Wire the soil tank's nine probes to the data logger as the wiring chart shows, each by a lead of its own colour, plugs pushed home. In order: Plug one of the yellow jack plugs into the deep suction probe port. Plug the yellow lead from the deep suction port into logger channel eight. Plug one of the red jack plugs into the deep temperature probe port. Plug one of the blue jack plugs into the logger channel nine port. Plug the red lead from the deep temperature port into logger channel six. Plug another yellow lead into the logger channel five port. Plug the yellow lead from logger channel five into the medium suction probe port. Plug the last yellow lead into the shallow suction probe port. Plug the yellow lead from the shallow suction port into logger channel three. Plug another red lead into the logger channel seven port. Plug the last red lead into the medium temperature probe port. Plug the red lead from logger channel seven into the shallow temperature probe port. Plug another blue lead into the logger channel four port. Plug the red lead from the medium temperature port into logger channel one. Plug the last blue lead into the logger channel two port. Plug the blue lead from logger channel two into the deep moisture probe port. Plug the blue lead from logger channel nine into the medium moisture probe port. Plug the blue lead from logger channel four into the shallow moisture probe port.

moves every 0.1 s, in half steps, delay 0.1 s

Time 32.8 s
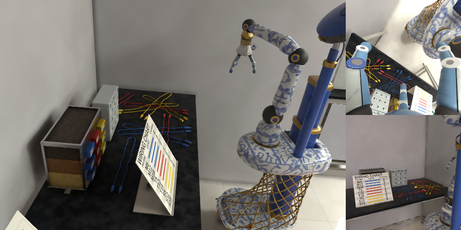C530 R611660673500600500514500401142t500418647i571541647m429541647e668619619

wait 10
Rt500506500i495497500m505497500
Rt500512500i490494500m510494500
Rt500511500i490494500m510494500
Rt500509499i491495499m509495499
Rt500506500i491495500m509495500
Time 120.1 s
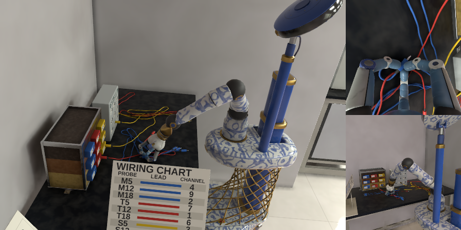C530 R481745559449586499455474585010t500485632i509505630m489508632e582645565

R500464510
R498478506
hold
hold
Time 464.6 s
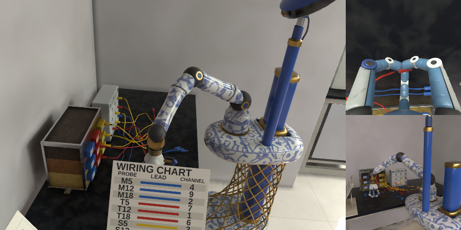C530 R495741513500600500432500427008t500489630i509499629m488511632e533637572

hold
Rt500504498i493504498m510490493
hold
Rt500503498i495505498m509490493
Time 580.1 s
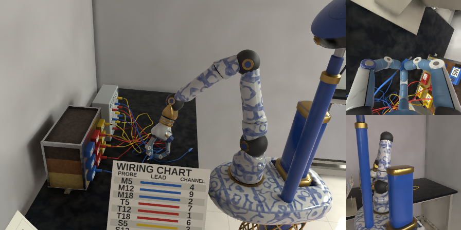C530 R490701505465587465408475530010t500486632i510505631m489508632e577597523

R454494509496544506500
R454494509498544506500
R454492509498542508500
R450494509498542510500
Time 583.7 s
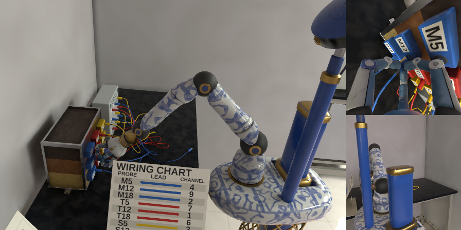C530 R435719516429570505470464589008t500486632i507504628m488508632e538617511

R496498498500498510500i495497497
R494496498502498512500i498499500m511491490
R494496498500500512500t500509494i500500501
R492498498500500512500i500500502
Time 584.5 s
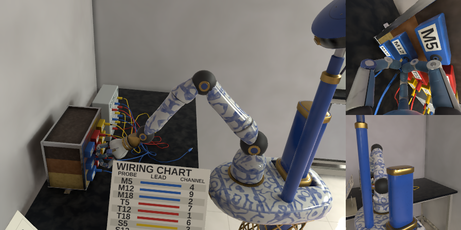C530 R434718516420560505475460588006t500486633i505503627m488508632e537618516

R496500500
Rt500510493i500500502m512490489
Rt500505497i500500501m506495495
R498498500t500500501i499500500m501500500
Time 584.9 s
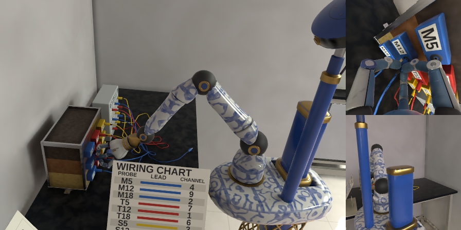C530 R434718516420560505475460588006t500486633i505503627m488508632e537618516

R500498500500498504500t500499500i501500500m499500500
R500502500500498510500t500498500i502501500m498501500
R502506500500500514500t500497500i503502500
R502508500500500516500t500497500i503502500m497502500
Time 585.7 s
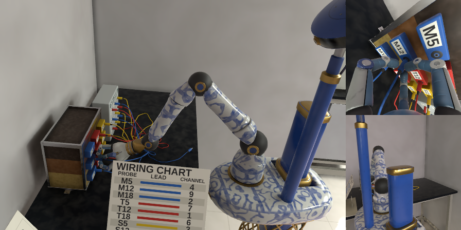C530 R434719516411546506483455588017t500481633i510506628m485510632e535621520

R502506498500498516500i504502503
R500506500500500516500
R500504500500500512500i501501501
Rt500501500i501501501
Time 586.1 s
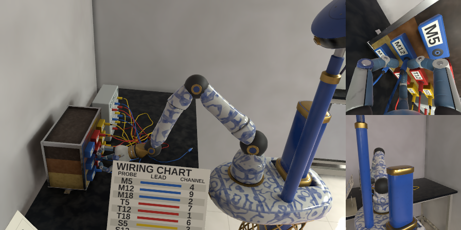C530 R434719516407536505487453588020t500481633i515509632m484509632e532625522

R502500500502500502500
hold
Rt500506499i496498500m504498500
hold
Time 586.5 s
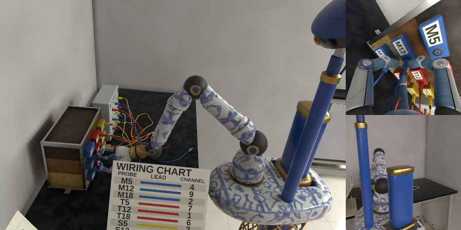C530 R434720516406534506488452587019t500483633i515509632m485509632e531626522

Rt500505500i496497500m504498500
Rt500504500i500499500m502499500
Rt500504500m500501500
Rt500502498i495497497m505497497
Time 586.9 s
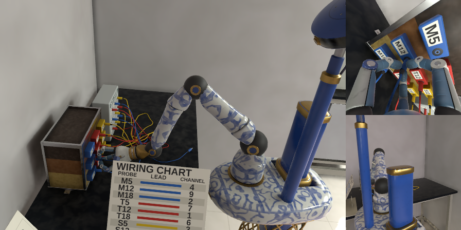C530 R434719516406534506488452587012t500489633i514508633m487508633e531626522

Rt500507494i486492490m514492490
Rt500512490i480489483m519488483
R496500500t500513490i479489482m519489483
R488502500t500513490i477488480m520489482
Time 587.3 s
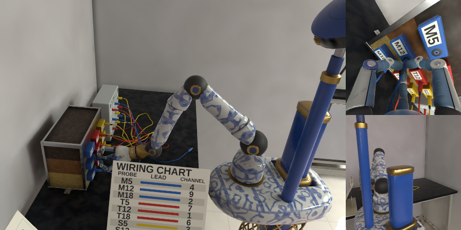C530 R434719516406534506488452587009t500490631i513507632m489506632e531626522

R484504502m520490483
R478504502
R472504500i478488482
R468504500
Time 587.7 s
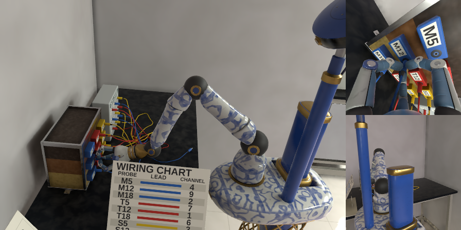C530 R433719516406534506488452587009t500490630i512507631m488505631e531627522

R466504502
R466502502
R464504502i480489485m521490484
hold
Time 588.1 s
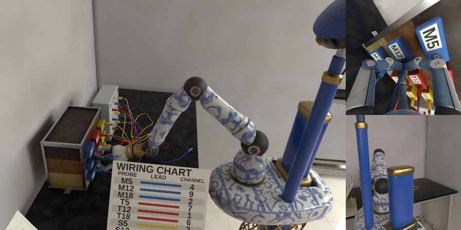C530 R430719516406534506488452587008t500489630i510505626m486504630e530628522

R480506502t500507496i490495496m513495493
R490506502t500501500i500500502m501500500
R498506500t500499500i501500502m500501500
R504506500t500499500i502501502m500501500
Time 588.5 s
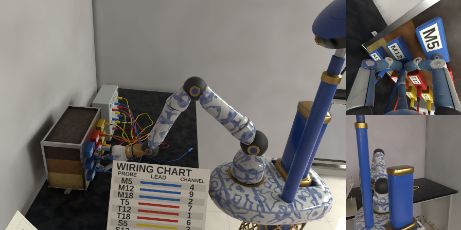C530 R430719516406534506488452587011t500488631i511506627m485504631e530627522

R506504500t500498500m499501500
Rt500497500i502501500m498501500
R502500500t500497500i502501499
Ri502501499
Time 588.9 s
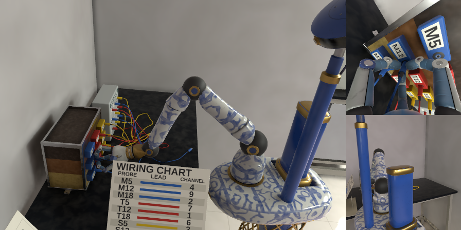C530 R431719516406534506488452587016t500485631i514507628m484506631e530627522

Rt500497500i501501501m499501500
R510496500t500497501i501501503m499503501
R528488500t500497501i502502503m499503501
R544472499t500498501i502502503m499503501
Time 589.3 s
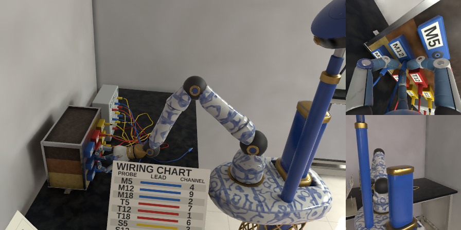C530 R434718516406534506488452587021t500481631i515509630m483508632e532625522

R550458497
R554448501498506498500t500499501
R564442511498518496500i501500501
R574450521498534492500
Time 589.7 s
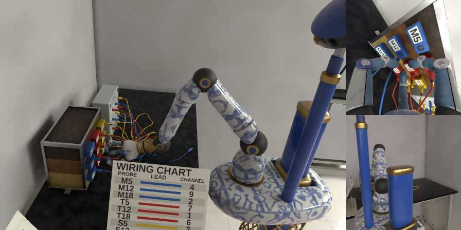C530 R444710516407535509490453588024t500480632i517510632m482510632e539617521

R578468531496548488500
R580480539494556484500
R580484541494558484500
R580484541492560484500
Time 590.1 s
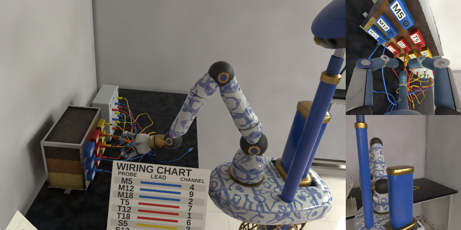C530 R464703525421545541520456588024t500480633i517510633m482510632e554604509

R580484543490560484500
R578488543488560486500
R579490543488560488500
R581498543486560488500
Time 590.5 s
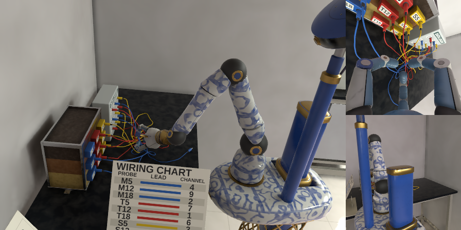C530 R482700535448556565551459576024t500480633i517510633m482510632e563600505

R580508543484560488500
R581520545484560490500
R579532547484558494500
R581546547482560496500
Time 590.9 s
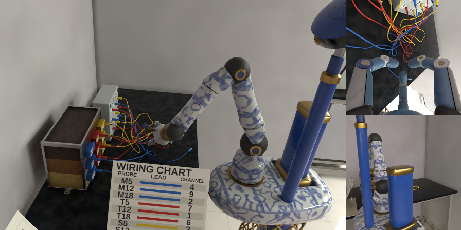C530 R501705544481566573576463553024t500480633i517510633m482510632e564599506

R579556547482558496500
R579564549482558498500
R581566549480558500500
R583564549482558502500
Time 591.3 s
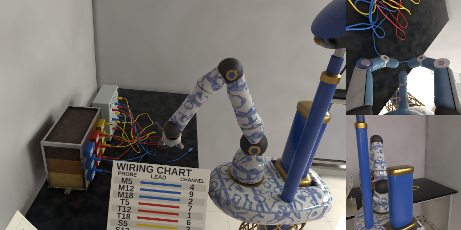C530 R519718553511576565592468521024t500480633i517510633m482510632e558602512

R583564549482558504500e479518550
R579562547484554506500
R573556543486550508500
R560546533488540506500
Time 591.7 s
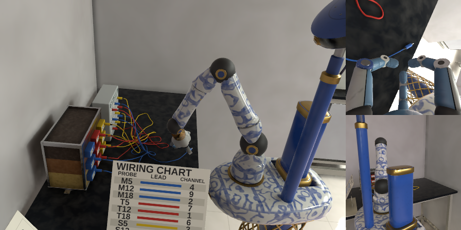C530 R535730562529582549595472490024t500480633i517510633m482510632e554605520

R546534525492530506500
R528520518494518504500
R512508508498508502500
hold
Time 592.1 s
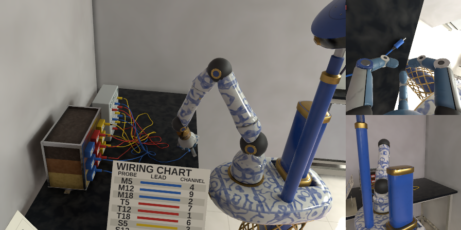C530 R543736566535586538593474472024t500480633i517510633m482510632e553608527

R500498498500500500500
hold
hold
R498510516500496500500
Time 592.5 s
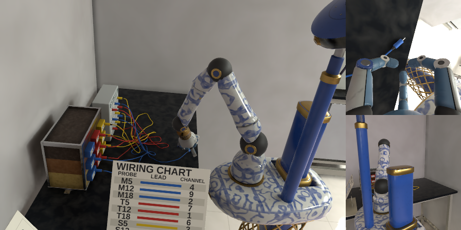C530 R543736566535586538593474472024t500480633i517510633m482510632e553608527

R496518532500494500500
R495524544500492500500
R497526546500490500500
R496530538500492500500
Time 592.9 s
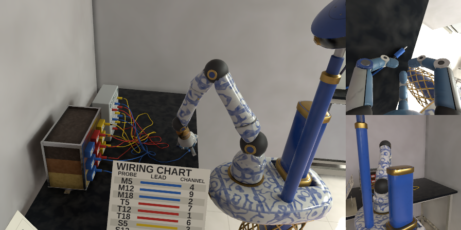C530 R543740573534586539594474476024t500480633i517510633m482510632e551611530

R498530528500494500500
R498528514
R500524504t500503500i497499500m502499501
R500514500t500505500i495498500m504498501
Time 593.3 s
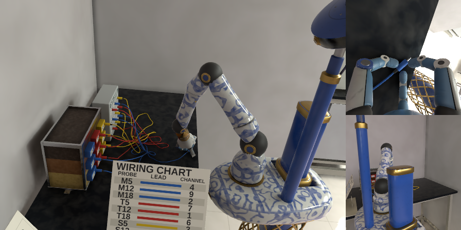C530 R542747578532586540594474480022t500481632i517510633m484510632e545616534

R500510500
R502512502t500504501i499500500m503497501
Rt500499500i499499500m499498500
R502512500t500500499i496497498m501497498
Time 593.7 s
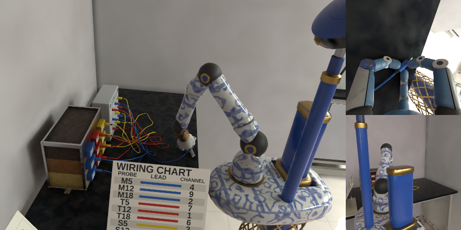C530 R542747578532586540595474480016t500485632i516510632m488509632e545616534

Rt500501498i495496497m502497497
hold
Rt500501500
Rm500497500
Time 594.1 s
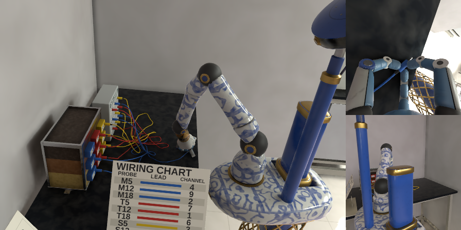C530 R542747578532586540595475479014t500485631i515508630m490509630e545617534

hold
R500506500
R502490500
R498468500500496498500
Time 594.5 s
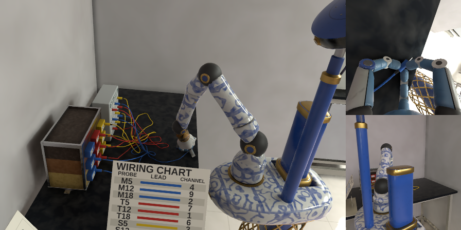C530 R542747578532586540595475479013t500485631i512507629m489508631e545616534

R488444492502486498500t500502499i499500501m501498499
R476434484504476496500t500501500m501499500
R466434478508468496500
R460436476508462496500t500501500i500500501m502499499
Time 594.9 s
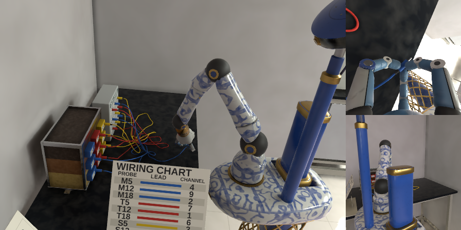C530 R538735576527585546596473492012t500485632i511506630m488508632e552610530

R458440474508460496500t500502499i499500500m503499498
R458444472508460496500t500502500i500500501m502499499
R456450471510458496500i499499500m503498498
R456456469510458496500
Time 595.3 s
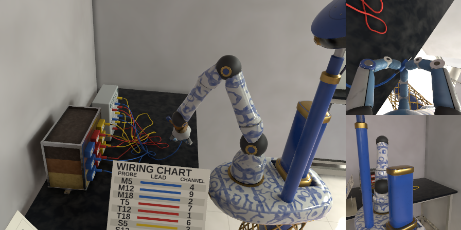C530 R529723571514581557594471519011t500485632i511506631m489509632e560603521

R456464467510460498500t500502499
R456470465510460500500
R454472463512460502500
R454474463512460502500
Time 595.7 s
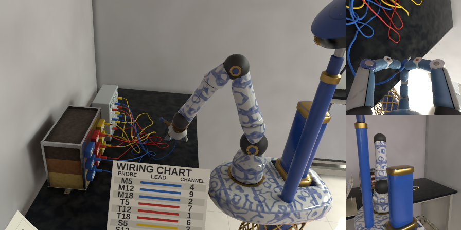C530 R517714563493575565582467547011t500486632i510506631m489509632e567599514

R456474465510460502500
R456474465510460502500
R456474463510458504500
R456474463510458506500
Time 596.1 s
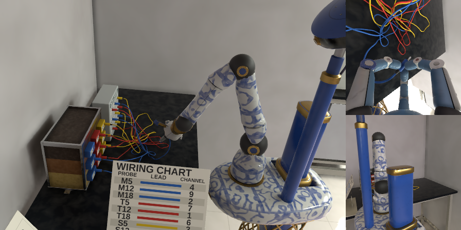C530 R508709557475571566568464564011t500486632i510506631m489509632e570597511

R456472465510458506500
R456474467508460506500t500503498i499500500m504497497
R454476463508460506500i498500500m504496497
R452476459506458506500m505496497
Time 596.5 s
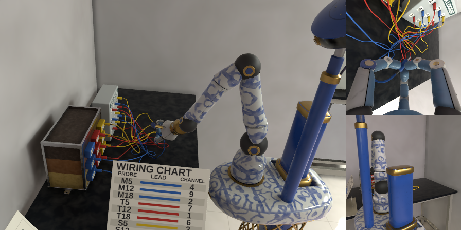C530 R497703549453565560547461579010t500486632i510506631m490509632e574596509

R447478455506458506500
R445482453504458506500t500503498
R439484447502458506500m504496496
R437484443502458506500
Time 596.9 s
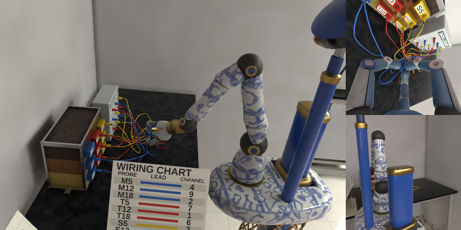C530 R485699539434560545523459588010t500486632i509506631m491509632e576596508

R437486443502456504500
R435486443502456504500
R435486443500458502500
R429486443498460498500
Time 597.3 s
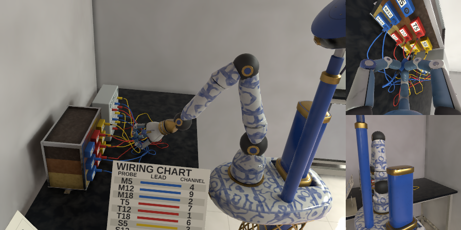C530 R471696526422558523496458591009t500486632i509506631m491509632e573596510

R417488449498468488500
R405490455498476476500
R408508467498486476500m503494496
R418526481498496486500
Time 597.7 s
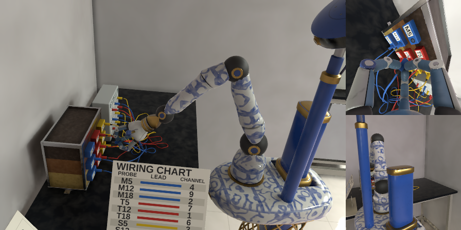C530 R452695515426567506472462588009t500486632i509506631m491509631e564599510

R436532497498500494500
R456528503t500504498i500500501
R478516502
R492506500i501501501m502495497
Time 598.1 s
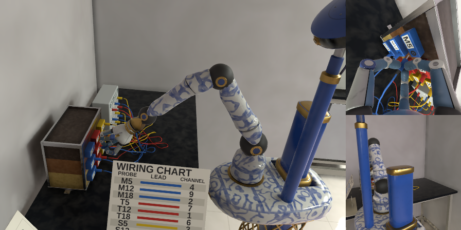C530 R440701514429571504469464588009t500485632i509506631m491509631e550607506

Rt500503498i502501501m501495498
hold
hold
Rt500502499i499499499m500496499
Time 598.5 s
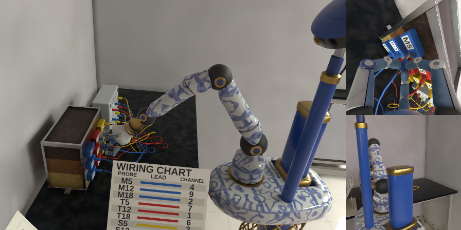C530 R440702514429570504469464588011t500485632i511507632m491509631e550607507

hold
hold
hold
Ri501500500m501496498
